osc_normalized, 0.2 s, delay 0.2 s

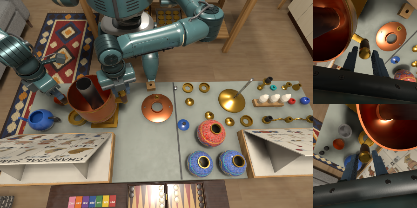R 470 -211 239, -1 0 -100, 68 74 0, 32. L 468 25 238, 1 1 -100, -32 95 0, 32. Base. Camera 777 129 770, -43 4 -90, 3 100 2

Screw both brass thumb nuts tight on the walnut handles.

[0.001, 0.000, -0.003, 0.007, -0.001, 0.680, 0.41, 0.000, -0.001, -0.002, -0.007, -0.002, 0.701, 0.42, 0.000, 0.000, 0.000]
